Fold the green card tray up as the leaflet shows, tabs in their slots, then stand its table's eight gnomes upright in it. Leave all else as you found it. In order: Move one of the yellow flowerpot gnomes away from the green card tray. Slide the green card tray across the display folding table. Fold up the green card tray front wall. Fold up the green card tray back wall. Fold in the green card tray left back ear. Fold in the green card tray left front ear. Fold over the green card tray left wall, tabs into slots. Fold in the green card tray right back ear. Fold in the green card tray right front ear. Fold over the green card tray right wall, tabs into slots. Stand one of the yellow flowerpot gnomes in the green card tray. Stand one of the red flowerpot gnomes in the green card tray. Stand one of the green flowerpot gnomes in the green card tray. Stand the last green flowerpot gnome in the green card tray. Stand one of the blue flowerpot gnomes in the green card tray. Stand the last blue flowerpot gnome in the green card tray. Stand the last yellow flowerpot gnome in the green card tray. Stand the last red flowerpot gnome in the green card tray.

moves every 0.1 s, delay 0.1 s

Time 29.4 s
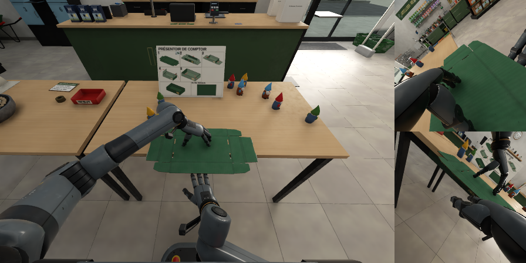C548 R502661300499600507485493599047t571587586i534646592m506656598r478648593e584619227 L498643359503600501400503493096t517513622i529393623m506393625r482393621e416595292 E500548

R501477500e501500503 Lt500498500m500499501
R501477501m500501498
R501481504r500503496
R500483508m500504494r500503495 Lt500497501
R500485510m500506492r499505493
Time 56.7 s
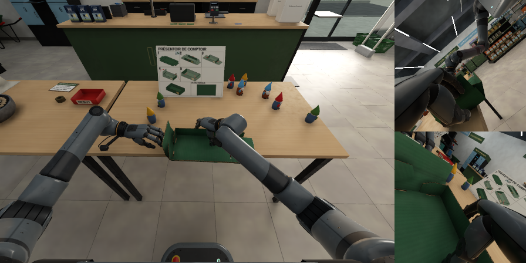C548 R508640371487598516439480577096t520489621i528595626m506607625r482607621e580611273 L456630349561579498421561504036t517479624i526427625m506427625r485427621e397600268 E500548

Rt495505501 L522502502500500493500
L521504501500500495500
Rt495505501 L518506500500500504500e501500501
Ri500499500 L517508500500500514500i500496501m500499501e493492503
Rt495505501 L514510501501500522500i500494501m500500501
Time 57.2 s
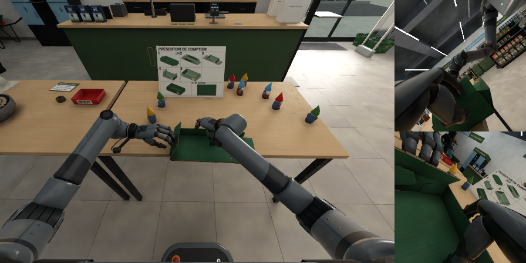C548 R508640371487598516439480577096t519488622i528596626m506607625r482607621e580611273 L467630349567575498425567502034t517479624i526431624m506426624r485427621e401604269 E500548

L512513501501500527500i501493502
L510516501501499529500i501492502m500501500
R502515500i500498501 L509522500500499528500m500501500
R502515500 L505526501499500526500
L500529501499500524500m500497505
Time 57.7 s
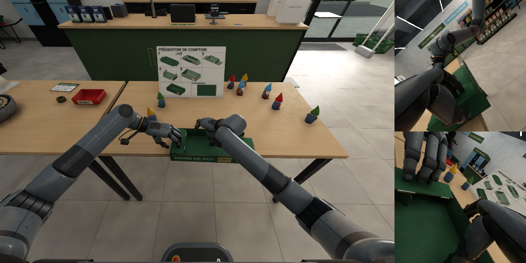C547 R508640371487598516439480577096t518489622i528597625m506607625r482607621e580611274 L472633350529596501404529503036t517479624i526424625m506429620r485427621e397596275 E500548

R500504504499500500500t495503500i499494501 L500503505499500500500t500502500i500501500m500494506r500499500
R500504505 L499505505499500496500i500502500m500493506
Li500503500m500492505
Rt499503500i501506499 L500503500m500495503
R501502499t500503500i501508498 L500501499i500502500
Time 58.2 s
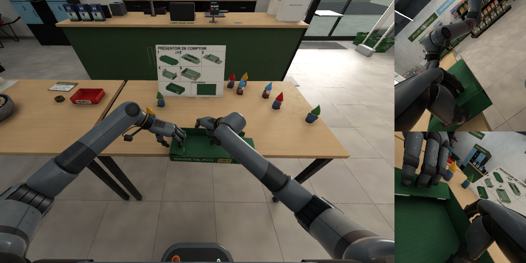C548 R508640370488598513440482578094t514490622i528594626m506607625r482607621e579611273 L473632349521598501402521503040t517481624i526424625m506425625r485426621e397594275 E500548

R500503500i501508498 L499502500m500499500
Rt501501500i501505498
R499503500i500502499 Lm500501499
Rt502501501i500499500 Lm500502499
Ri500497501 Lm500503499
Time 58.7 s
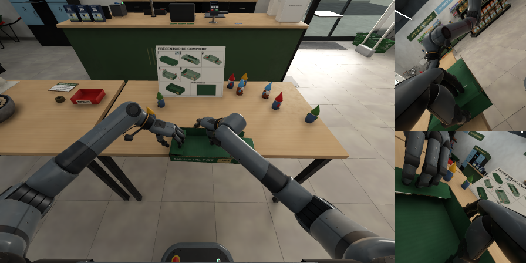C548 R508640371488598514440481578096t515491621i529604623m506607625r482607621e579611273 L472632350520598501402520504041t517481624i526425625m506422626r485426621e396594276 E500548

Rt503502501i500496502 Lm500504499
Ri499495502 Lm500504499
Rt503502500i499494502 Lm500504499
Rt503502500i499493501
Ri499493501 Lm500503499
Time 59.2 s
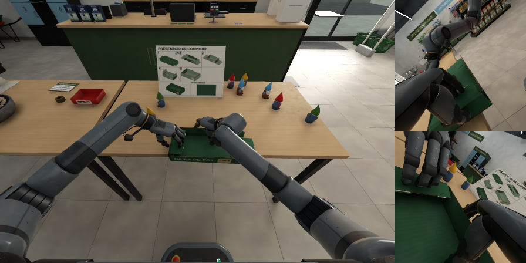C548 R508640371488598515440481577096t516490622i529602624m506607625r482607621e579611273 L472632349520598501402520504040t517481624i526426625m506425625r485426621e396594276 E500548

R501504499i499494501
hold
Ri499495502
Rt502500501i499494502 Lm500503500
Ri499493502
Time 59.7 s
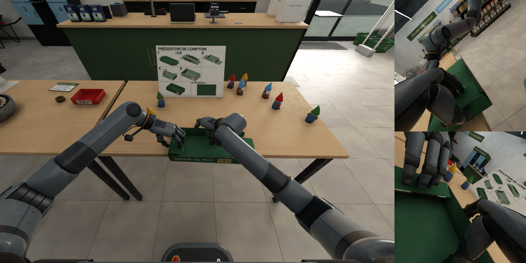C548 R508640371488598515440481577095t517491622i528598625m506607625r482607621e579611273 L472632349520598501402520504039t517481624i526425625m506425624r485426621e396594276 E500548

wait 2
Rt501501500
Ri500497500
Ri500498500
hold
Ri500499501
Rt500501500
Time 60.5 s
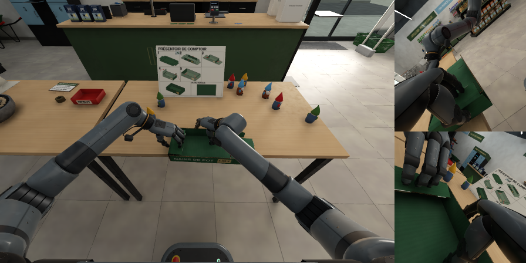C548 R508640371488598515440481577093t518491622i528595626m506607625r482607621e579611273 L472632349520598501402520504039t517481624i526426625m506426624r485426621e396594276 E500548

Ri500499500
Ri500500499
Ri500501499
Ri500501500
hold
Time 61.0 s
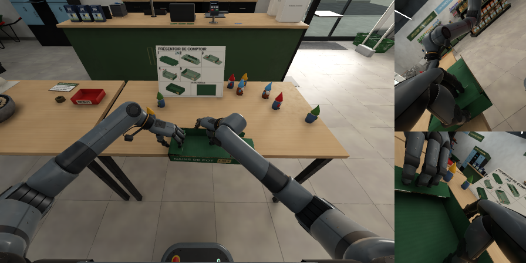C548 R508640371488598515440481577094t518492622i528597625m506607625r482607621e579611273 L472632350520598501402520504039t517481624i526426625m506426624r485426621e396594276 E500548

R499503500i500498501
Rt499500500i500499500
Rt499501500
Ri500500499
hold
Ri500501500
Ri500500501
Ri500498501 Lm500502500
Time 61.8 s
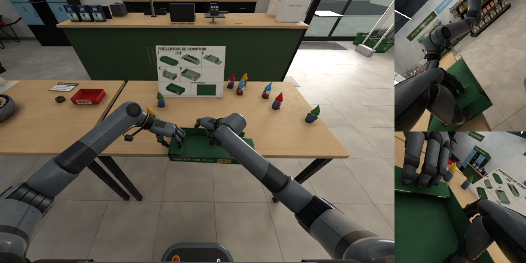C548 R508640371488598515440481578096t518491622i528600625m506607625r482607621e579611273 L472632350520598501402520504039t517481624i526426625m506426624r485426621e396594276 E500548

hold
Ri500496501
Ri500495501
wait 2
Ri500496501
Lm500502500
Ri500496501
Rt499501500
hold
Ri500497501
hold
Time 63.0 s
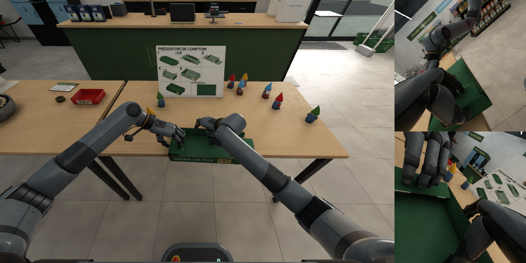C548 R508640371487598515440480577095t517490621i528597626m506607625r482607621e579611273 L472632349520598501402520504039t517481624i526426625m506426625r485426621e396594276 E500548

Ri500498500
R501504499i500499500
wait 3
Ri500499500 Lm500502499
hold
hold
L499502501
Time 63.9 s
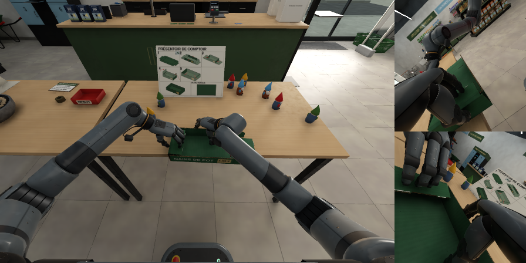C548 R508640371488598515440481578094t517491622i528598625m506607625r482607621e579611273 L473632350520598501402520504039t517481624i526426625m506425624r485426621e396594276 E500548

Rt500501500
Ri500498500 Lm500502500
Ri500498501
Ri500498501
Rt500500501i500497501
Ri500495501
hold
Ri500496501
hold
Lm500502501
Ri500497501
